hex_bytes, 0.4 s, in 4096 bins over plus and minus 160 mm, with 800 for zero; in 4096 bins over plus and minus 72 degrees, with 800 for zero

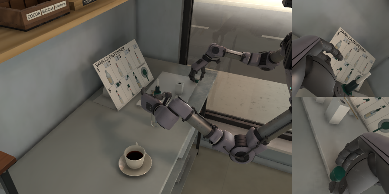R 340 879 1488, 0 100 0, -95 0 -31, 37, tips 15 21 124, 23 73 125, 5 73 125, -11 40 66, -27 37 60. L 38 662 1004, 28 17 94, 96 0 -29, 56, tips 15 3 124, 25 -92 126, 5 -43 74, -11 -40 66, -27 -38 60. Base. Camera 1694, 0 57 82, 100 0 0

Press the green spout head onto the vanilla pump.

802805803800800800B588028587F87FF7C17FD8007C88028008008008008008008168008868008008007E58017C38057F98397FF8008058107FF7F38017FC80180A800800800
